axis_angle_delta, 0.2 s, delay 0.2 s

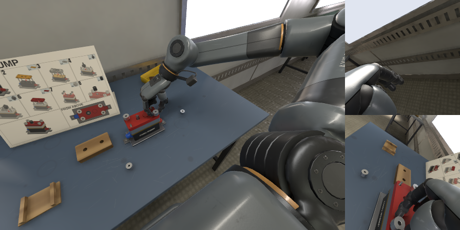R 436 -161 937, -1 0 -100, 25 97 0, 8, tips 15 30 124, 25 63 125, 6 45 63, -14 42 56. L 312 567 1011, 0 1 -100, -70 -71 -1, 96, tips 17 13 122, 29 -106 123, 6 -107 125, -18 -107 121. Base. Camera 116 -41 1285, 57 -35 -74, -52 -85 0

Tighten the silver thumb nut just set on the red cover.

right position: 0.1 0.0 0.0; gripper: 1.4; thumb: 0.0 -0.6 0.0; index: 0.0 0.6 0.0; middle: 0.0 -0.1 0.3; ring: 0.0 -0.1 0.3
left position: 0.0 0.1 0.0
base: 0.0 0.0 0.0
